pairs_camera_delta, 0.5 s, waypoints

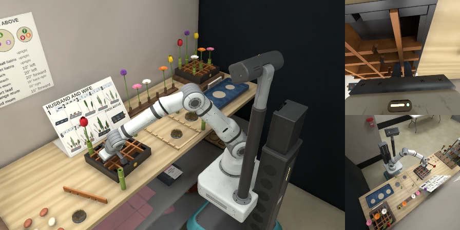R -328 220 1385, -38 53 76, -61 47 -64, 7. Base. Camera 1034, -2 -81 -58

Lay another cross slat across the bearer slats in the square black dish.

position x=+0 y=+1 z=+1 rotation rx=+0.1 ry=+0.0 rz=+0.0 grip=+14 | base forward=+0 left=+0 turn_left=+0.0
